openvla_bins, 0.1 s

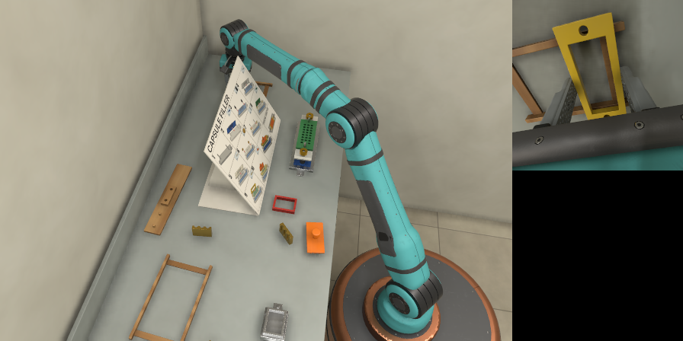R -74 -324 1767, -1 64 77, -98 -15 11, 55. Base. Camera 1185, 1 -64 -77

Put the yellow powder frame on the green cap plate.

134 119 115 128 128 128 108 128 128 128
